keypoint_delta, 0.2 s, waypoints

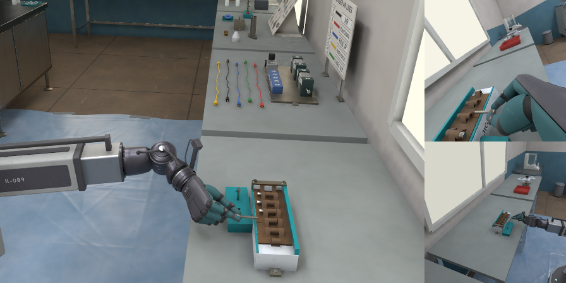R 80 635 906, 90 43 -4, -6 3 -100, 0, tips 16 42 122, 16 63 122, 7 33 71, -8 29 64, -17 31 57. Base. Camera 1583, 2 44 90, 100 -4 0

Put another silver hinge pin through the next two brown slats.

R507510499502497504501498495t502512495i501491498m500500499r500499500l501500501 B500501500
